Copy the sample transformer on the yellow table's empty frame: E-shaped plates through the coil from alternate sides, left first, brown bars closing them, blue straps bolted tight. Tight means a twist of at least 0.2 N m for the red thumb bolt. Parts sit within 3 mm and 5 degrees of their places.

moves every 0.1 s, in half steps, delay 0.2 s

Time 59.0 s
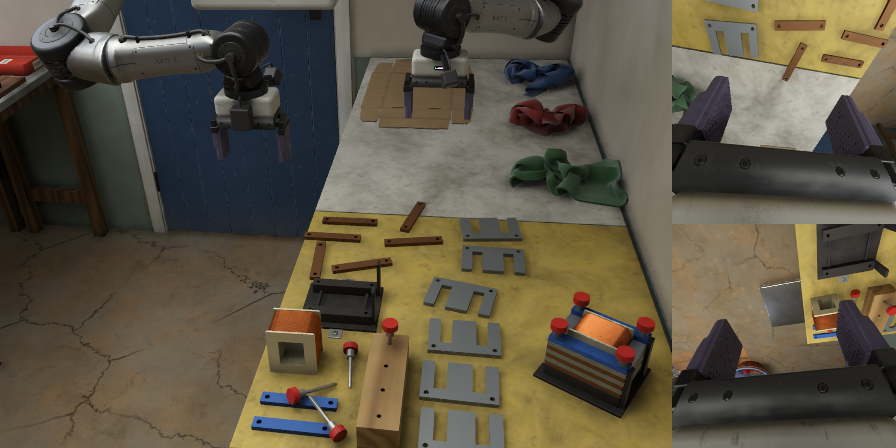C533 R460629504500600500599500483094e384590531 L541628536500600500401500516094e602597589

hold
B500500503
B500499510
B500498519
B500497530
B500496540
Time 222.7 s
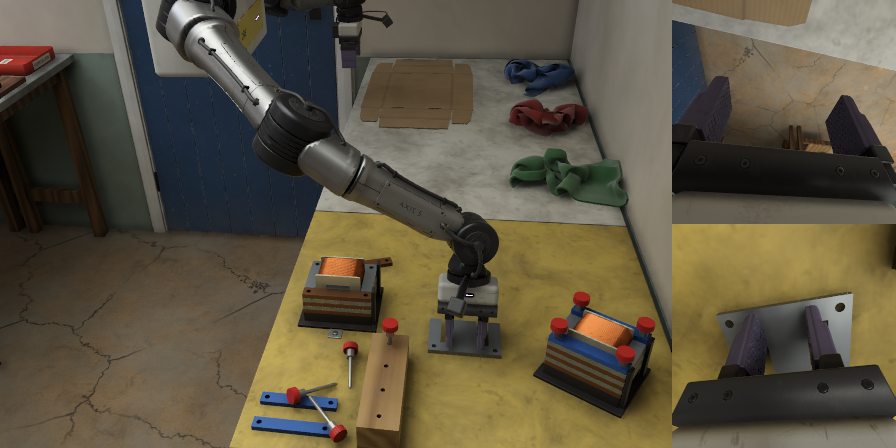C533 R545698460495596472401500517039e479612487 L504658703500600500487500401094e449627762

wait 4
R500494500
R500484500
R496466500
R490450498
R483434497
R478424499
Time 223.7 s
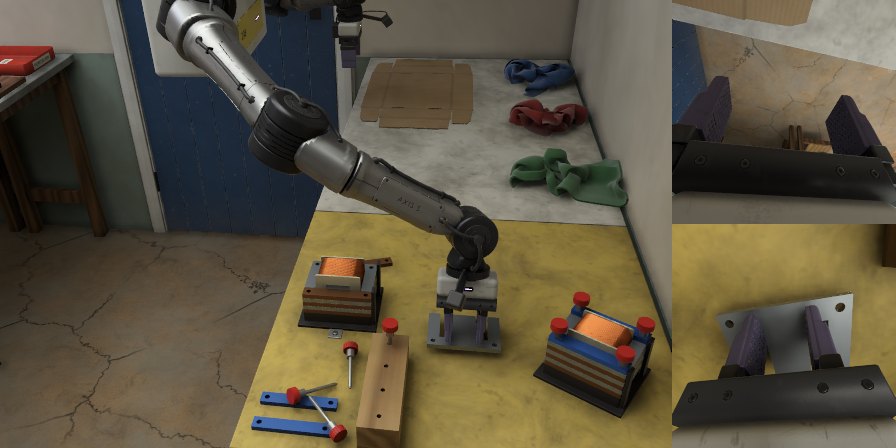C533 R544693460495596471401500517040e476609484 L504658703500600500487500401094e449627762

R476418500e456450465
R469418499e452450467
R455430498
R440446499
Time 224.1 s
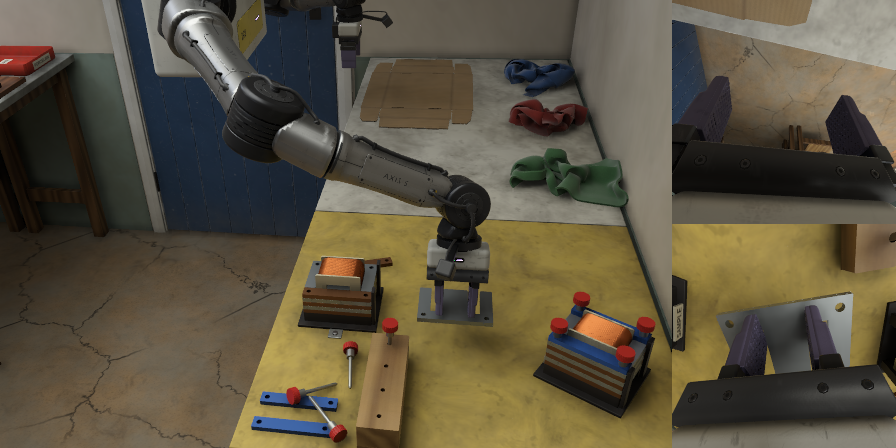C533 R539677460496596471401500516040e467599477 L504658703500600500487500401094e449627762

R419466500
R403482500
R392492499
R388498500
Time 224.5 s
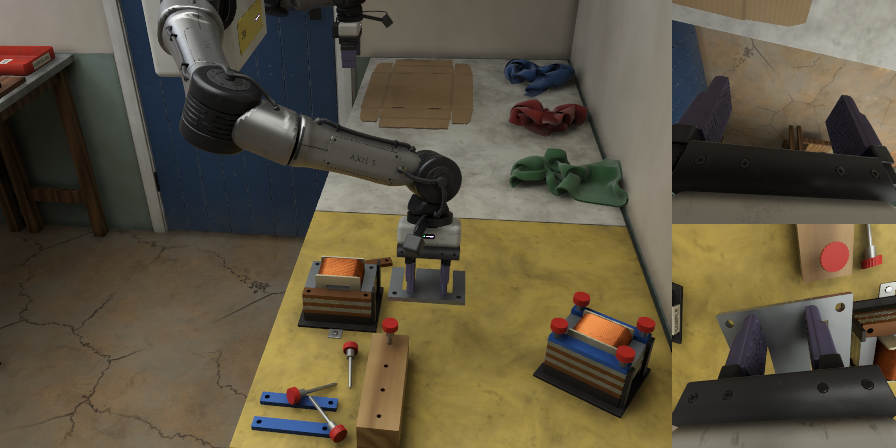C533 R523669460496596471401500517039e450593471 L504658703500600500487500401094e449627762

R386500501
R390502499
R403512500
R423526500
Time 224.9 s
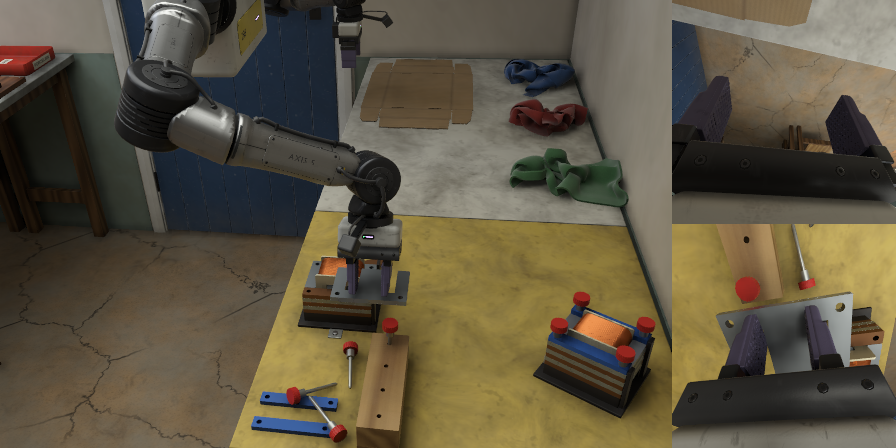C533 R500669460496596471401500517039e429589468 L504658703500600500487500401094e449627762

R450540501
R473544499
R491536500
R497524499
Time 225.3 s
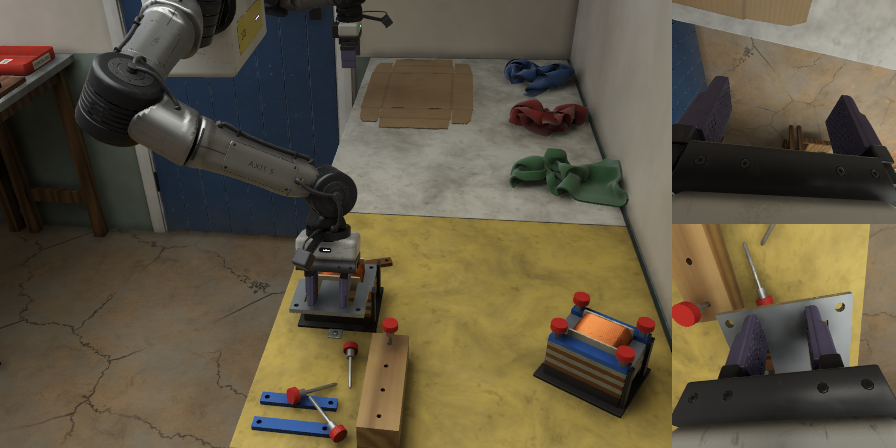C533 R489676460495596471401500517039e422588469 L504658703500600500487500401094e449627762

R500510500
hold
hold
hold
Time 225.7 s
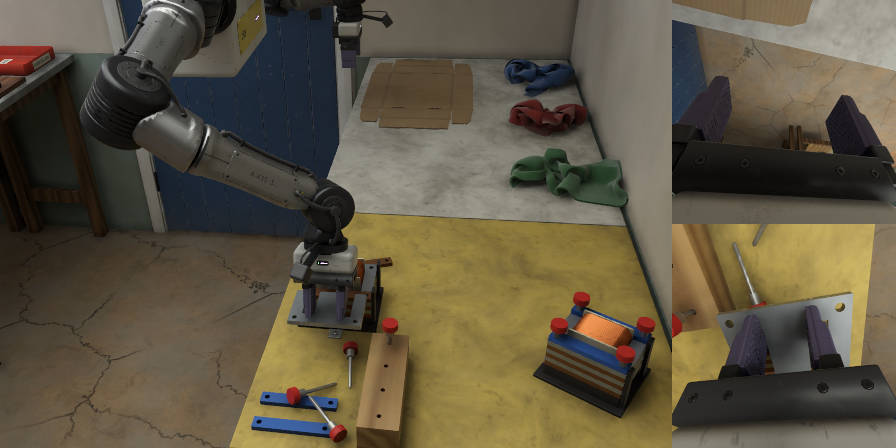C533 R488680461495596471401500517039e424589469 L504658703500600500487500401094e449627762

R503498501
R504500505
R507502510
R507504516
R508504518499500498500
R508504518
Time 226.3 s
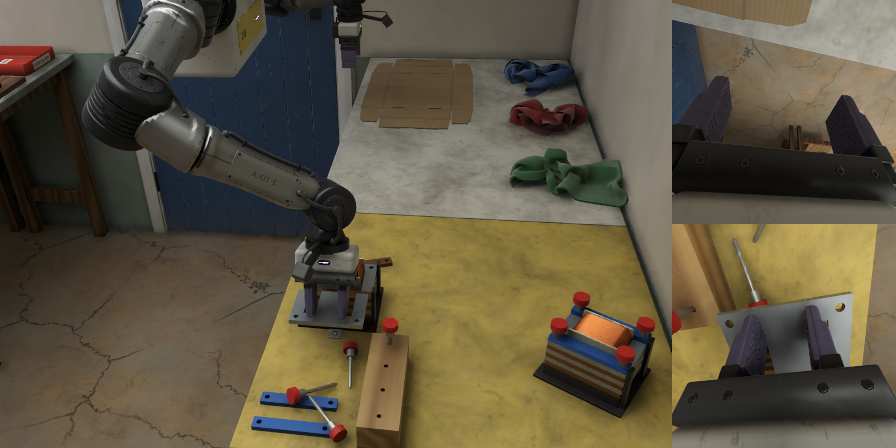C533 R489681462495596471401500517039e425590468 L504658703500600500487500401094e449627762

R508502518
R506500519
R504500518
R504500518
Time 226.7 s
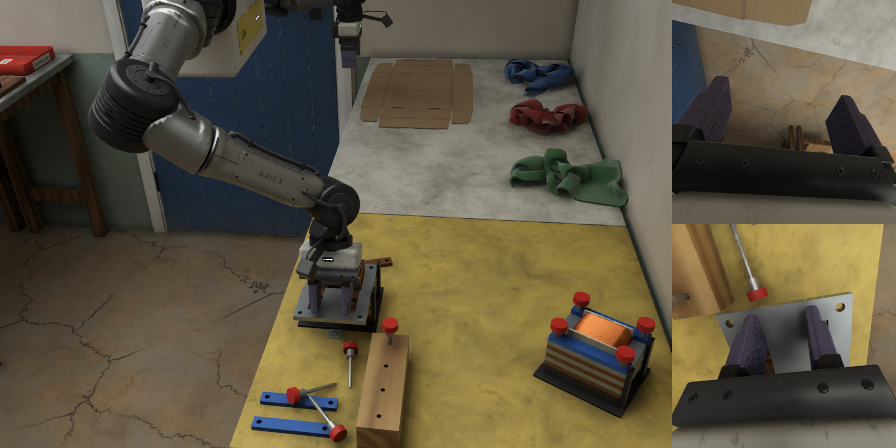C533 R491682466495596471401500517039e427590468 L504658703500600500487500401094e449627762

R504500518
R505500520
R504500523
R504500523
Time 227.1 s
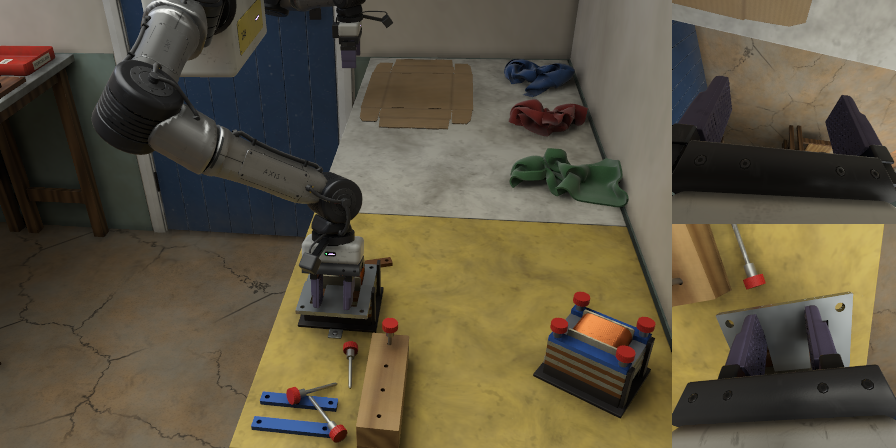C533 R491682469495596471401500517039e428591469 L504658703500600500487500401094e449627762

R505500520
R504500518
R503500512
R502500505
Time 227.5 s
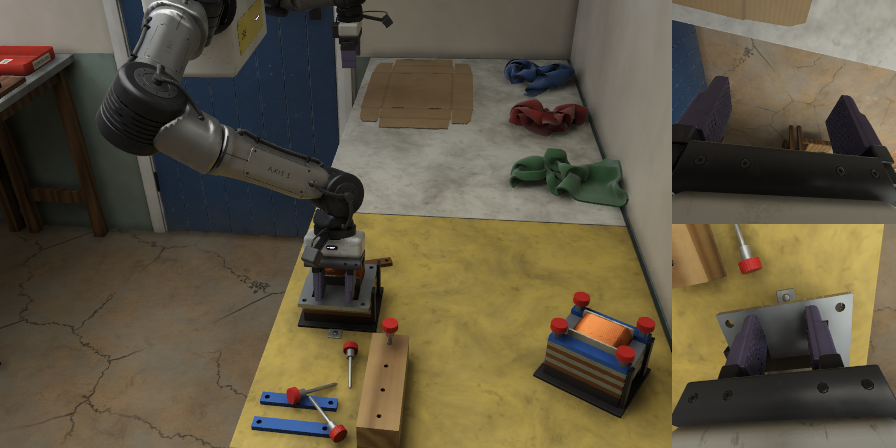C533 R492682474495596471401500517039e429592469 L504658703500600500487500401094e449627762

R501500502
R501502502500500500511
hold
hold
hold
